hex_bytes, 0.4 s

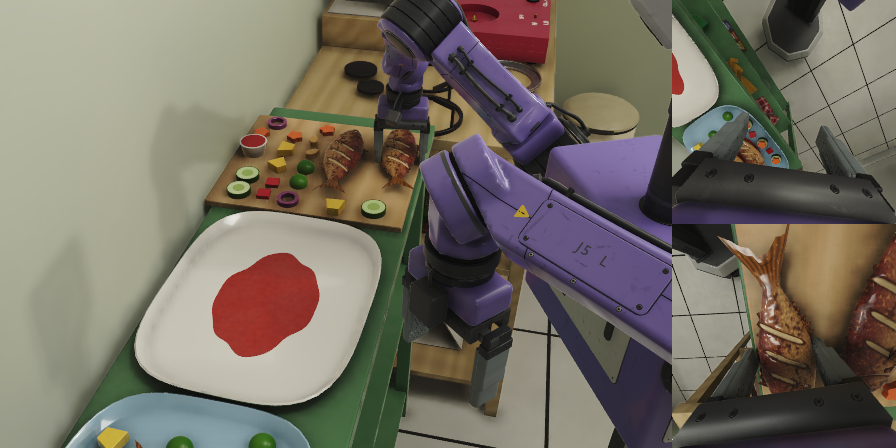R 126 816 1294, 0 100 0, -99 0 10, 76. L 113 578 532, 0 100 0, 56 0 -83, 94. Base. Camera 844, 0 61 79, 100 0 0

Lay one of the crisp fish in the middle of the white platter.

80580176E80080080038E800800800800800800000800800800
